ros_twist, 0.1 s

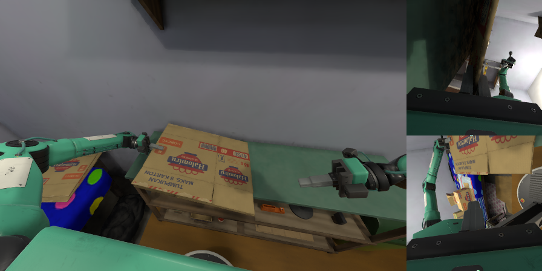R 381 -242 1081, 0 87 -50, -1 -50 -87, 0. L 593 327 888, -1 -99 -17, 1 -17 99, 6. Base. Camera 137 14 1450, 73 12 -68, 17 -99 0

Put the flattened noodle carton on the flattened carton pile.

right_twist: {linear: {x: -0.003, y: -0.001, z: 0.001}, angular: {x: 0.00, y: 0.00, z: 0.00}}
right_gripper: {position: 0.000}
left_twist: {linear: {x: -0.064, y: 0.059, z: 0.205}, angular: {x: -0.02, y: -0.03, z: 0.00}}
left_gripper: {position: 0.000}
cmd_vel: {linear: {x: 0.000, y: 0.000}, angular: {z: 0.00}}
